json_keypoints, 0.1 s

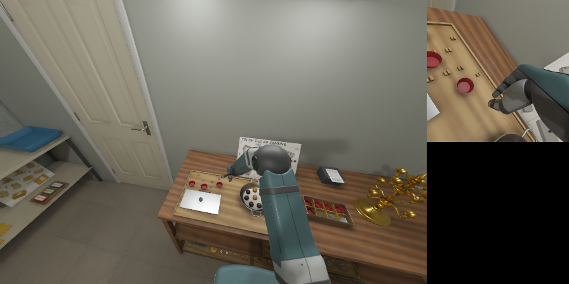R 622 209 101, -9 -2 -100, 95 31 -9, 0, tips 15 36 124, 16 58 125, 6 43 74. Base. Camera 24 192 890, 76 16 -63, 21 -98 0
{"arm": {"points": [632.8, 211.4, 220.2, 612.6, 205.7, 101.6, 631.6, 212.0, 99.8], "thumb": [14.8, 35.9, 124.3], "index": [15.8, 57.6, 125.4], "middle": [6.3, 43.5, 74.3]}, "base": [0.0, 0.0, 0.000]}

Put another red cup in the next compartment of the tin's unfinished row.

{"arm": {"points": [639.1, 261.5, 207.3, 617.1, 252.6, 89.2, 635.6, 260.3, 86.9], "thumb": [14.8, 35.5, 124.4], "index": [15.5, 58.2, 125.2], "middle": [6.3, 43.5, 73.8]}, "base": [0.1, 0.0, 0.000]}
